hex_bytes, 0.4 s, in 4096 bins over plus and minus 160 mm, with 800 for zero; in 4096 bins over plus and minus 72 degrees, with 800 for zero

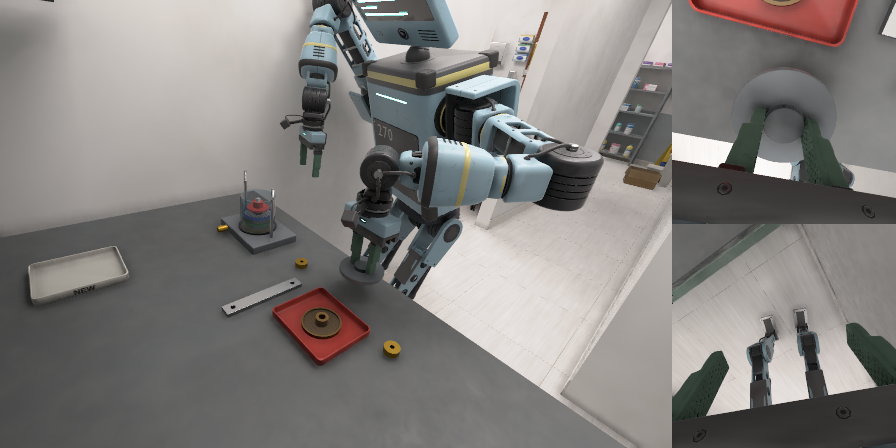R -48 343 1045, 0 100 0, -40 0 91, 110. L 102 385 582, 0 100 0, -66 0 75, 34. Base. Camera 461, 5 46 89, 99 -12 0

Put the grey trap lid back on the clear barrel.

8008008008008008000008A5BD2566800800800FF6800800800
